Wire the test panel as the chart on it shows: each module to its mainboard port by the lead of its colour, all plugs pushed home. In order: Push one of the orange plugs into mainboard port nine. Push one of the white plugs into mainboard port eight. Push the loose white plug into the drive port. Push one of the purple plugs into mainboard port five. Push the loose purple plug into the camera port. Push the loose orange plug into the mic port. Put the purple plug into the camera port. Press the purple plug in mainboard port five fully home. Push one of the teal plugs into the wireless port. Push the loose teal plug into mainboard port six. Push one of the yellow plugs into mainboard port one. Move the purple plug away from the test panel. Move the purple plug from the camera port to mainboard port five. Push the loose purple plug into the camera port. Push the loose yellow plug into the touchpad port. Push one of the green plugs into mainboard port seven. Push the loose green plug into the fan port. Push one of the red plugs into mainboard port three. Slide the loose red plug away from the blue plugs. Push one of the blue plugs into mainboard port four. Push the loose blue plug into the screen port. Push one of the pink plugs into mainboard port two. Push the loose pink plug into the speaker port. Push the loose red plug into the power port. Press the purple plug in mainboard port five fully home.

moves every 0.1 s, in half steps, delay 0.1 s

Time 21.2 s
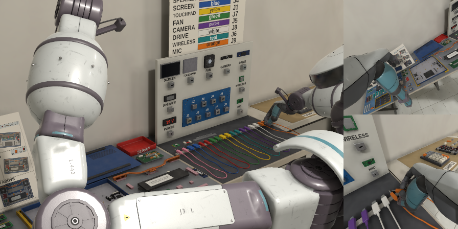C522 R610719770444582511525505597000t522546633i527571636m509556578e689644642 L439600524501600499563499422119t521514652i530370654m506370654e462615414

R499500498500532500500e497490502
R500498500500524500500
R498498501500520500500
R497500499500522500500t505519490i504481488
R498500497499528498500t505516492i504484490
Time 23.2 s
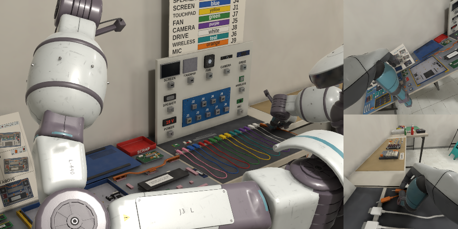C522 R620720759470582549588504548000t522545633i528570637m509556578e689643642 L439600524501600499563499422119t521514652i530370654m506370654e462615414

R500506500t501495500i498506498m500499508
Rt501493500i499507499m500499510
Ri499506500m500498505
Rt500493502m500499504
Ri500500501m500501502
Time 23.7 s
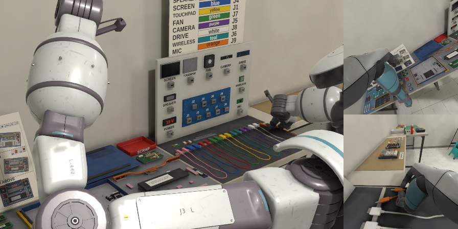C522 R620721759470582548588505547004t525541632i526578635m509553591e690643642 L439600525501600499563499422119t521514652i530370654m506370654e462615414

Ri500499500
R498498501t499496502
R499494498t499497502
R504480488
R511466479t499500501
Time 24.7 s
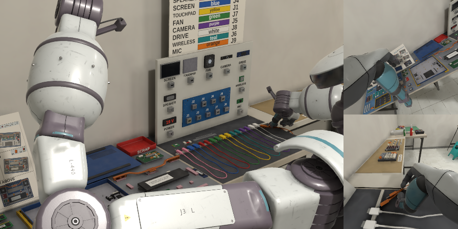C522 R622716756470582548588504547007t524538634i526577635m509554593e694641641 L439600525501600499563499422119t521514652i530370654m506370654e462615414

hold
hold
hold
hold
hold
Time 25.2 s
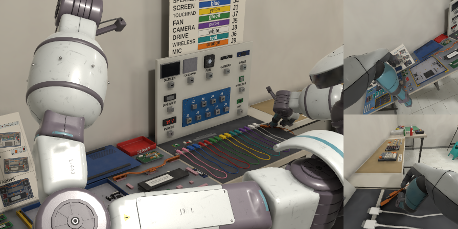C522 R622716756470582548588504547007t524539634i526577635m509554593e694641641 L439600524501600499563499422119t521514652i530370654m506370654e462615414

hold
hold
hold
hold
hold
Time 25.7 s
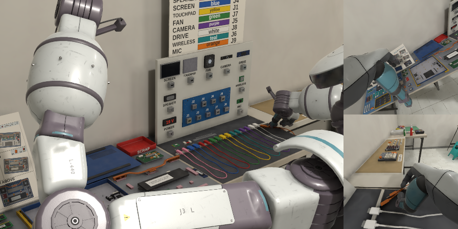C522 R622716756470582548588504547007t524539634i526577635m509554593e694641641 L439600524501600499563499422119t521514652i530370654m506370654e462615414

hold
hold
hold
hold
hold
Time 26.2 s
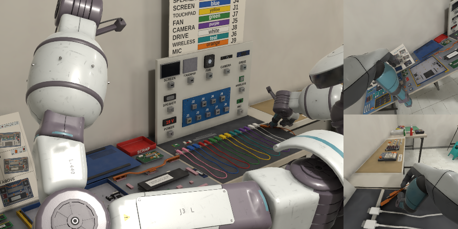C522 R622716756470582548588504547007t524539634i526577635m509554593e694641641 L439600525501600499563499422119t521514652i530370654m506370654e462615414

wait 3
R497498502501492497500
R493498504502484496500
R490498506502478496500
R487498506502472496500e516492495
R485498507501468495500e516488495
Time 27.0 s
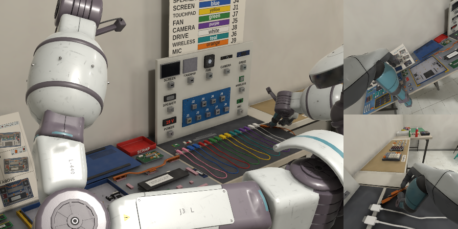C522 R620715756467583545583502556007t524539634i526577635m509554593e695640640 L439600525501600499563499422119t521514652i530370654m506370654e462615414

R484498508503466493500
R483498510503466493500
R483500510503464493500
R483500510504464495500
R484500508504464495500
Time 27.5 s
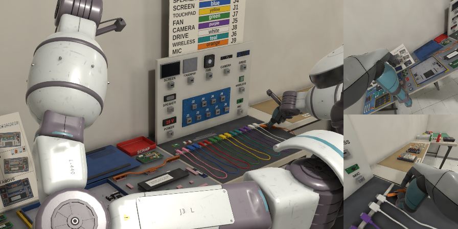C522 R615715758460585535561496579007t524539634i526577635m509554593e698639639 L439600524501600499563499422119t521514652i530370654m506370654e462615414

R484498508502468496500
R486498508502470496500e499490503
R488502507502474496500
R491502505501480497500
hold
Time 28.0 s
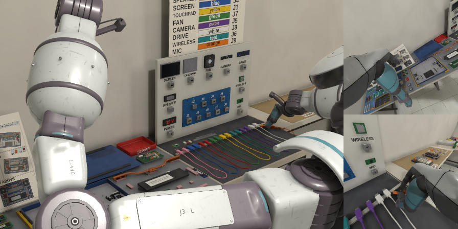C522 R610716760455586524535492593007t524539634i526577635m509554593e699638639 L439600524501600499563499422119t521514652i530370654m506370654e462616415

hold
R500500500
hold
hold
R494502501499508498500
R488504503498518497500
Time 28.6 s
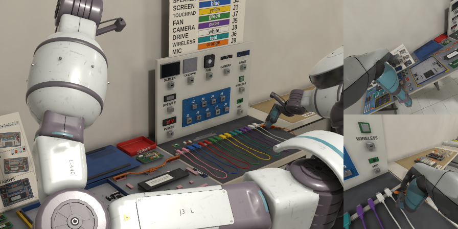C522 R610716760455586523532492595007t524539634i526577635m509554593e698638640 L439600525501600499563499422119t521514652i530370654m506370654e462616415

R482506501495524496500
R483506503494522494500
R489514502497514495500
R496522500
R498520501
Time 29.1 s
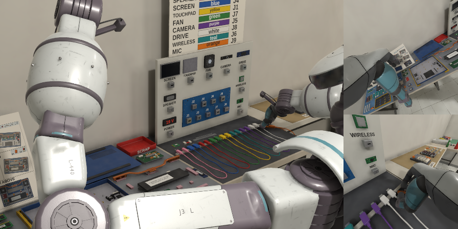C522 R606719761462589527546493588007t524539634i526577635m509554593e691640642 L439600524501600499563499422119t521514652i530370654m506370654e462616415

R498512501
hold
hold
Ri500498500
Rt500504500i501495500
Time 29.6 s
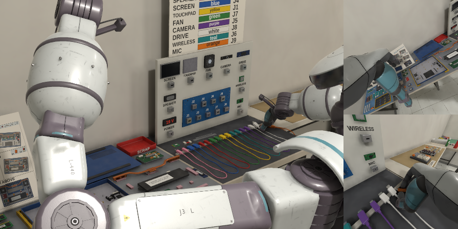C522 R606721761462589527546493588006t524539633i526577635m509554593e690641642 L439600524501600499563499422119t521514652i530370654m506370654e462616415

hold
Rt500504500i501495500
Rt500504500i500495500
Ri500495500
Rt500501499i500498499
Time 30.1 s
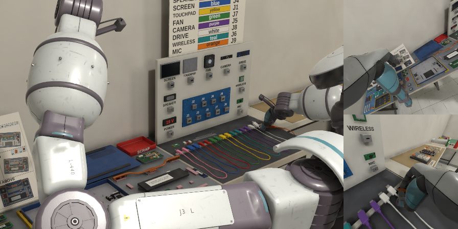C522 R606721761462589527546493588000t524543634i527571636m509554593e690641642 L439600524501600499563499422119t521514652i530370654m506370654e462616415

Rt500505497i501494497m500500497
Rt501509496i502491495m500499496
Rt501510496i502490495m500500496
Rt501508497i502492496m500500496
Rt500504498i501494497m500500496
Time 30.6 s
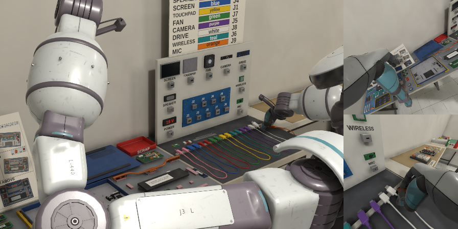C522 R606721761462589527546493588000t525545633i527570636m509554588e690641642 L439600524501600499563499422119t521514652i530370654m506370654e462616415

Rt500503499i501495497m500500496
Rm500500496
Rm500500496
Rm500500496
hold
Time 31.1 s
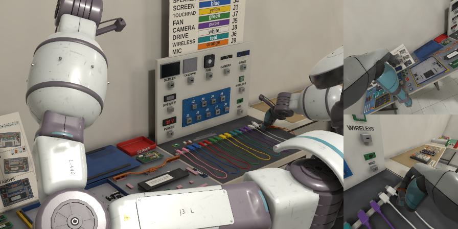C522 R606721761462589527546493588000t524544633i528570636m509554582e690641642 L439600524501600499563499422119t521514652i530370654m506370654e462616415

R500500500m500501498
R502498499
R503496501
R503490501
R503486498
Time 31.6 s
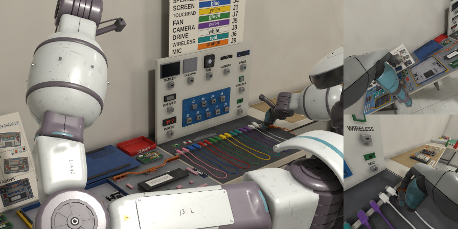C522 R607720761462589527546493588000t524544633i528570636m509555579e690640642 L439600525501600499563499422119t521514652i530370654m506370654e462616415

R507480496
R509476492e517484494
R512470486500504500500e522480494
R515466479500508500500
R516464472498510501500
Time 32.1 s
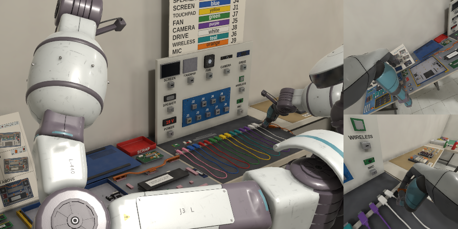C522 R609714759462588528547493588000t524544633i528570636m509555579e694637641 L439600525501600499563499423119t521514652i530370654m506370654e462615414

R515456467498512501500t501505498i501494497m500501499
R514450461499512498500t501506498i501493497
R512444455499514498500i501492496
R508442448497516499500t501507497e528476488
R506440445497516499500t501508497i502491495e524474490
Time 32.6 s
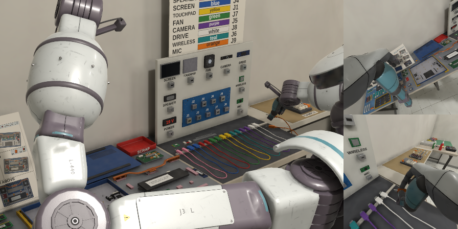C522 R613702749466588532557493582000t524544633i527570636m509556578e703633638 L439600525501600499563499422119t521514652i530370654m506370654e462616415

R501438441497516499500t501509496
R501440436497518499500
R497436437499518498500i501490494
R493438434498518497500
R486438434496520498500
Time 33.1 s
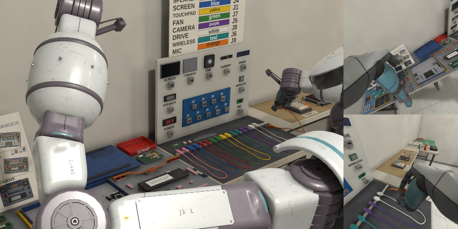C522 R614685733471588537570493571000t524545632i528570636m509556578e709628635 L439600525501600499563499422119t521514652i530370654m506370654e462616415

R483442433497520499500e490480506
R479448435497518499500e482478509 Le501500497
R476450437496516498500
R473454439496516498500
R470462443496516498500
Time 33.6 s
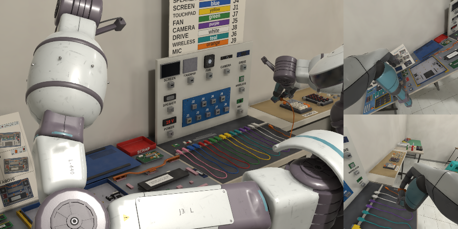C522 R610670715478589540581494559000t524545632i527570636m509556578e707624636 L439600524501600500563499422119t521514652i530370654m506370654e462615415

R467466450499514498500
R466472455499514498500e459484518
R470478462497512499500
R472482470497508499500
R484492482
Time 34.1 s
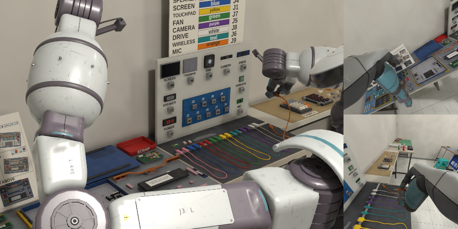C522 R603661702483589542588494548000t524545632i527570636m509556578e698621640 L439600525501600499563499422119t521514652i530370654m506370654e462615415

R494498494499502498500t501506498i501492495
Rt501503499i501494497
Ri501495497
hold
hold
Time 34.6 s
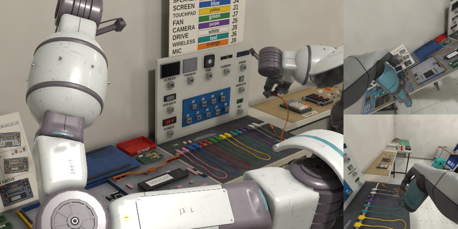C522 R601660700485589542589493546000t524544633i527570636m509556578e695620641 L439600525501600499563499422119t521514652i530370654m506370654e462615415

hold
hold
hold
hold
hold
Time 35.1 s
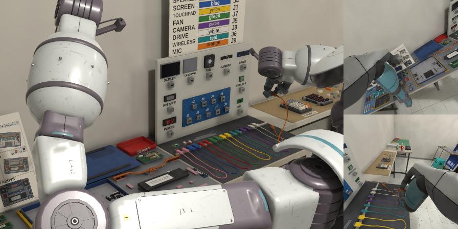C522 R601660700485589542589493546000t524544633i527570636m509556578e695620641 L439600525501600499563499422119t521514652i530370654m506370654e462615415

hold
hold
hold
hold
hold
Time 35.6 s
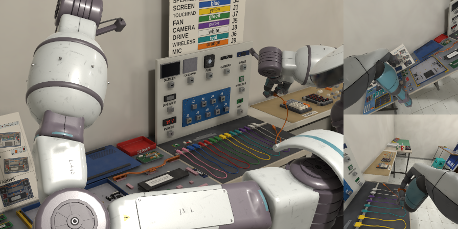C522 R601660700485589542589493546000t524544633i527570636m509556578e695620641 L439600525501600499563499422119t521514652i530370654m506370654e462615415

hold
hold
R503516512498500501500
R504534526498500504500i501494497
R505546535496498505500t500505498
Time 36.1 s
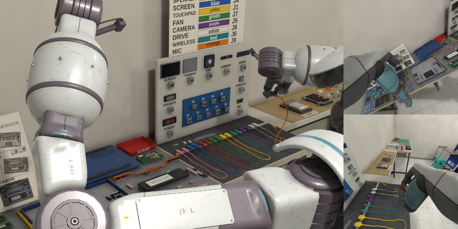C522 R601661701485590542589494546000t524544633i527570636m509556578e695621641 L439600524501600499563499422119t521514652i530370654m506370654e462615415

R503550540496498505500t500506498i501493496
R500556549497498507500t500507497i501492495e498512501
R494558555495498508500t501508497i502490495
R486558562495498508500t501509496i502489494
R479558566495498508500t502510495
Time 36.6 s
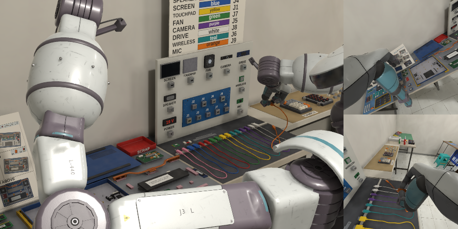C522 R601676713480591537588500547000t524544633i527570636m509556578e694625642 L440600524501600499563499422119t521514652i530370654m506370654e462616415

R473558570495496508500t502512495i503488492
R467554574496496509500e453514515
R459550574496498509500e446512514
R456546574496498509500e437518515
R453544573495498508500e433520513
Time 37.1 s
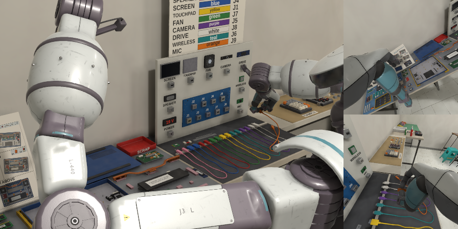C522 R591692734472591530587510549000t524545632i530569636m509556578e679631646 L440600525500600499563499422119t521514652i530370654m506370654e462616415

R452538571498498508500e424518513
R452534567498498508500
R452526564498498508500
R457526556497498507500
R459518553499498505500
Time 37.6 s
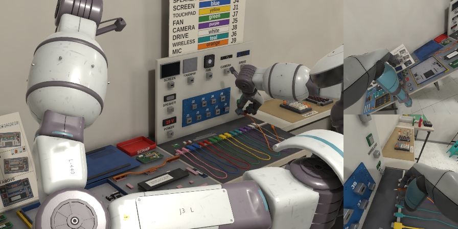C522 R579702750466590525585518549000t524545632i530569636m509556578e661636648 L439600525501600499563499422119t521514652i530370654m506370654e462615415

R464514545500498504500
R469510538500498504500
R482504520
hold
Rt503509496i500489493
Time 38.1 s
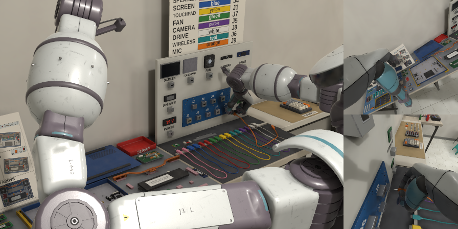C522 R571705761462590523583523551000t524545632i530569636m509556578e644639647 L439600525501600499563499422119t521514652i530370654m506370654e462615415

R500498500t502505498i499493496
Rt502504499i499494497
R498500501
hold
R496492505500502500500
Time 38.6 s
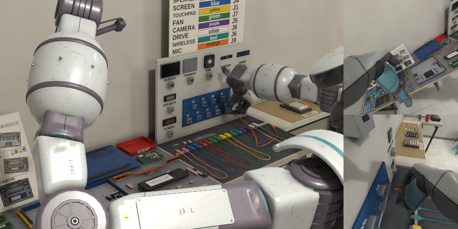C522 R571705761462589523583522551000t525544633i527570636m509556578e644639647 L439600525501600499563499422119t521514652i530370654m506370654e462615415

R489482509501504502500e479486501
R486484508501504502500
R492494507
R496500505
R497502502
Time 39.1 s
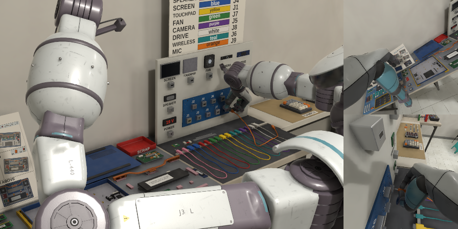C522 R569702763462589525584523549000t525544633i527570636m509556578e640637647 L439600524501600499563499422119t521514652i530370654m506370654e461616415

R499502503
R502504503
hold
R499504498
R500504500
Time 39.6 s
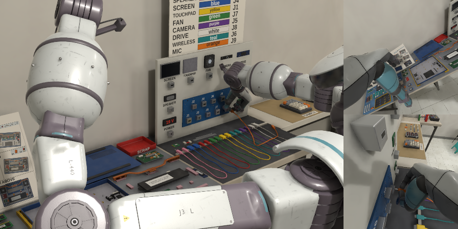C522 R568703763462589525584523549000t525544633i527570636m509556578e639637647 L439600524501600499563499422119t521514652i530370654m506370654e461616415

R502506503
hold
R497504499t501507498i501493496
R500506500t501508497i502492495
R502506503t501509496i502490494
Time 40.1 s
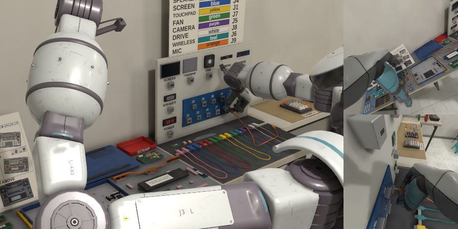C522 R569703763462589525584523549000t524544633i527570636m509556578e639638647 L439600524501600499563499422119t521514652i530370654m506370654e461616415

R502506503t501510496i502489494
Rt502511495i502488493
R496500500
R496494500
R496492500
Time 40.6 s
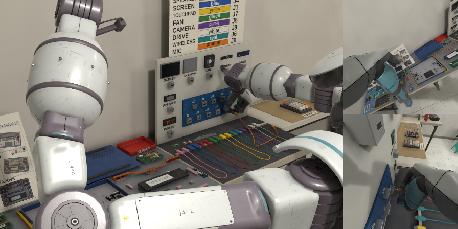C522 R569704764462589525584523549000t524545632i527570636m509556578e639638647 L439600524501600499563499422119t521514652i530370654m506370654e461616415

R494494501
hold
R493500504
R494502506
hold
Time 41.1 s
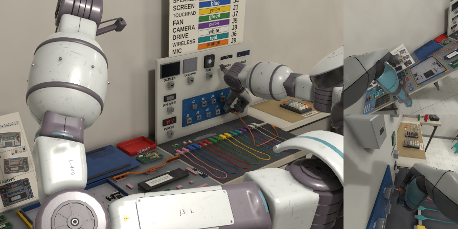C522 R569704764462589525584523549000t523545632i527570636m509556578e638638647 L440600524501600499563499422119t521514652i530370654m506370654e461616415

hold
hold
R498498501
R500498500
R502500499
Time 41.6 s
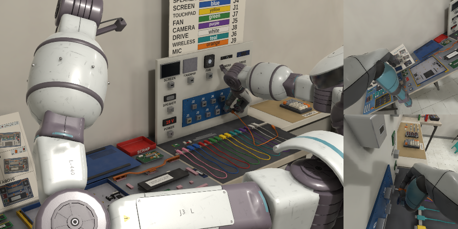C522 R569704764462589525584523549000t523545632i527570636m509556578e639638647 L440600524501600499563499422119t521514652i530370654m506370654e461616415

R502500496
hold
Rt502507498i502491495
Rt502504499i501494496
hold
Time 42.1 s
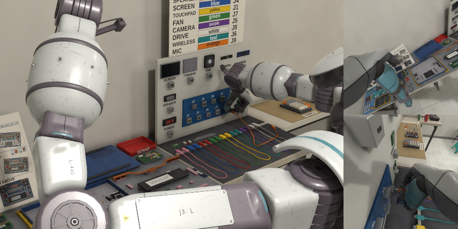C522 R569704763462589525584523549000t524545632i527570636m509556578e640638647 L439600524501600499563499423119t521514652i530370654m506370654e461616415

hold
R501498497499492498500
R501496497499484498500
R502496499499488498500
R498496501
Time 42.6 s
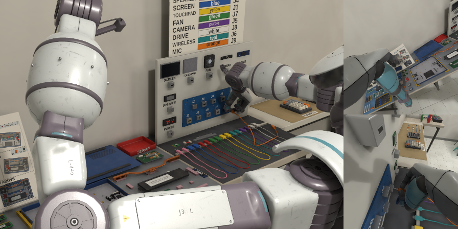C522 R569703763461589522582522553000t525544633i527570636m509556578e642638648 L439600525501600499563499422119t521514652i530370654m506370654e461616415

R494498501
R494500501
R499502503
R502502503
R501504502
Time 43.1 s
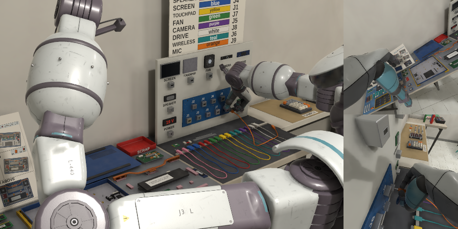C522 R569703763461590521581522555000t525544633i527570636m509556578e641638647 L439600524501600499563499422119t521514652i530370654m506370654e461616415

hold
R501504502
R501504502
R501504502
R500504500
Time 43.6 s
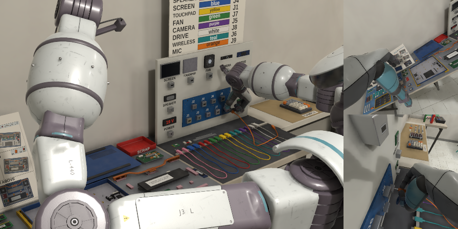C522 R569704763461590521581522555000t525544633i527570636m509556578e641638647 L439600524501600499563499422119t521514652i530370654m506370654e461616415

R501504502t500504499
R501504502
R501504502
hold
R498500501
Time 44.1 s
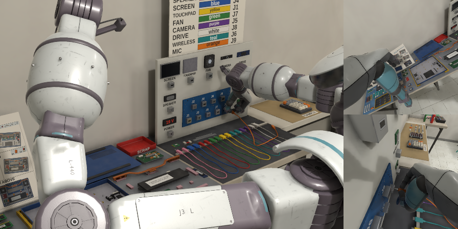C522 R569705764461590521581522555000t524544633i527570636m509556578e641639647 L439600524501600499563499422119t521514652i530370654m506370654e461616415

R497496499
R497494499t501505498i501493496
R496496500t502507497i502492495
R497498502t501505498i501493496
R498500504t502506498i502492496
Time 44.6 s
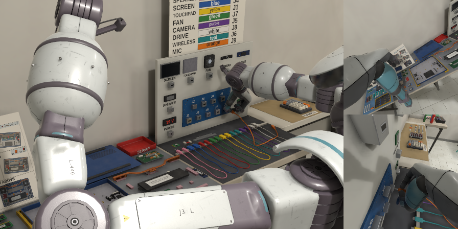C522 R569704763461590521581522555000t524545633i527570636m509556578e640638647 L440600524501600499563499422119t521514652i530370654m506370654e461616415

Rt502508497i502490495
Rt502509497i502489494
Rt502510496i502488493
Rt503511495i503487492
hold
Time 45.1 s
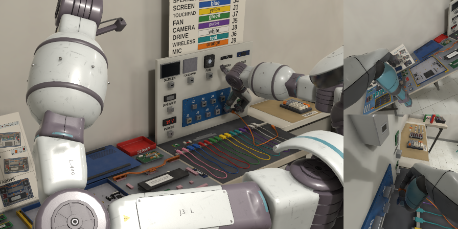C522 R569704764461590521581522555000t523545632i527570636m509556578e640638647 L440600524501600499563499422119t521514652i530370654m506370654e461616415

R496498498
R497496495
R497494495
Rt502507498i498491495
R498498501t502504499i498494496
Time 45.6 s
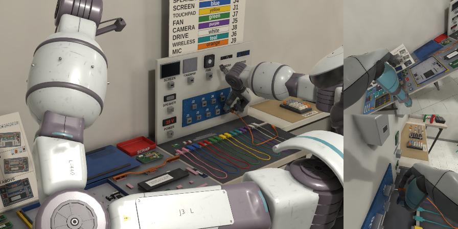C522 R568703763461590521581522555000t524545632i531569636m509556578e641638647 L439600524501600499563499423119t521514652i530370654m506370654e461616415

hold
R499500503
R501502502t502506498i501493496
R501504502t502505498
R499504503t502507498i501492496
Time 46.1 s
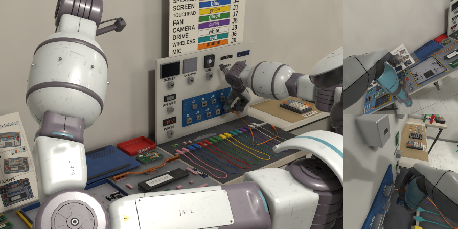C522 R569703763461590521581522555000t524544633i528570636m509556578e641638647 L439600524501600499563499422119t521514652i530370654m506370654e461616415

R498504501t502505499i501494497
R501504502t502506498i501493496
R501504502t502507497i501491495
R500506500t503509496i502490494
R499506503t503510496i502489494
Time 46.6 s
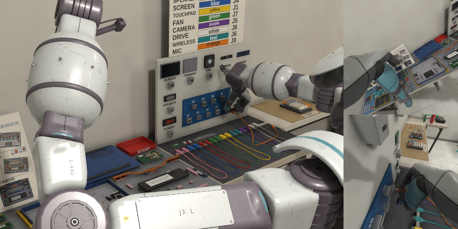C522 R569704763461590521581522555000t524545633i527570636m509556578e640639647 L439600524501600499563499422119t521514652i530370654m506370654e461616415

R502504503t503511496i502488493
R501504502
R498504501t503511496
Rt502507498i502491495
R498496501t502508497i502490494e499490498
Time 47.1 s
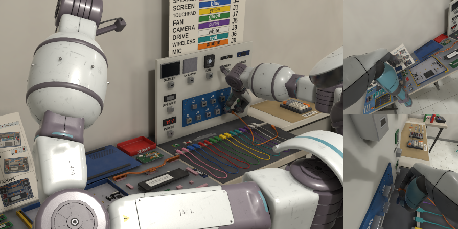C522 R569705764461590521581522555000t524545632i527570636m509556578e640639647 L440600524501600499563499422119t521514652i530370654m506370654e461616415

R497494499t503510496i503489493
R496492500t502509497i502490494
Rt503509496i502488493
R494494501t503510495i502487492
hold
